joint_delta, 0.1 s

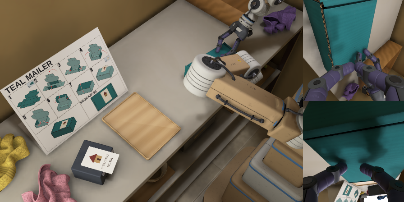R joints 102 22 -126 90 -19 12 8, 479 -55 93, 18 60 -78, -93 37 7, 19, tips 0 -18 146, 0 17 146. L joints 106 22 -116 134 -39 -47 -8, 390 43 152, 57 -49 -65, 74 -4 67, 0, tips 0 9 145, 0 -5 146. Torso joints 537. Base. Camera 7 889 1150, 39 -43 -81, -73 -69 1

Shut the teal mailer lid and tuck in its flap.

R534507509518476512516511t500491501i500503500 L482598481494574511354518t500511501i500486501 T498 B500500500
